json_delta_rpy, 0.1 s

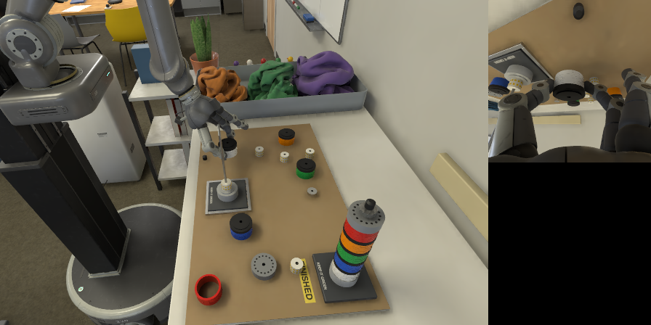R 505 -81 92, 46 -21 -87, 41 91 0, 49, tips 0 -38 176, 30 100 174, 0 34 178, -30 102 174. Base. Camera 520 -766 626, 4 75 -67, 99 -10 -5

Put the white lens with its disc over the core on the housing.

{"arm": {"position": {"x": -1.5, "y": -7.3, "z": 21.9}, "rotation": {"roll": 0.5, "pitch": -0.3, "yaw": -0.4}, "grip": 0.22}}
